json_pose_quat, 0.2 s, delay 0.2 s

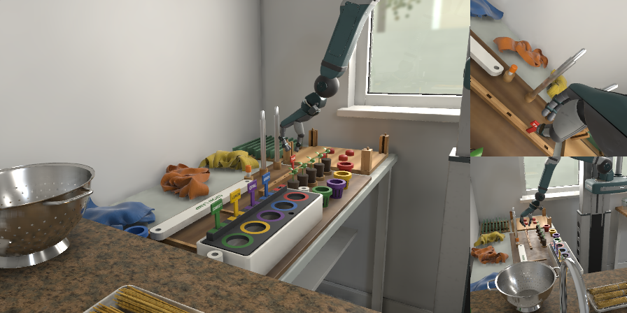R 59 -591 114, -3 0 -100, 1 -100 0, 17, tips 15 31 124, 21 62 126, 4 63 125. Base. Camera 1199 -30 427, -79 -55 -26, -56 83 -4
{"arm": {"position": [0.059, -0.591, 0.114], "rotation": [0.000, -1.000, -0.005, 0.014], "gripper": 0.017, "thumb": [0.015, 0.031, 0.124], "index": [0.021, 0.062, 0.126], "middle": [0.004, 0.063, 0.125]}, "base": [0.000, 0.000, 0.000]}

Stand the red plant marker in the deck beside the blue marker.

{"arm": {"position": [0.052, -0.593, 0.100], "rotation": [0.000, -1.000, -0.010, 0.018], "thumb": [0.015, 0.031, 0.125]}}
